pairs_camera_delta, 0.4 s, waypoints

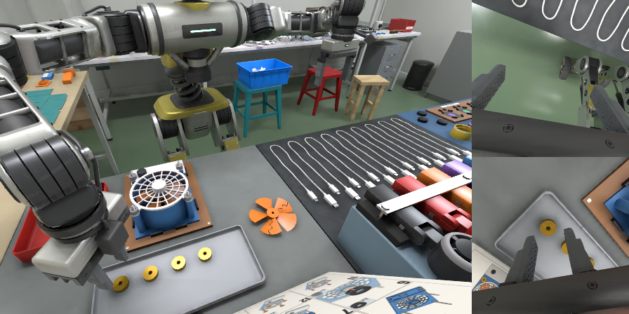R -198 178 368, -1 79 62, 17 -61 78, 36. L 318 -259 760, 0 80 60, -88 28 -38, 110. Base. Camera 1223, 0 -80 -60

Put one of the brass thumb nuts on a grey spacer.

R: position x=-1 y=+19 z=+12 rotation rx=-0.5 ry=-6.9 rz=-5.6 | L: position x=+0 y=+0 z=+0 | base forward=+0 left=+0 turn_left=+0.0
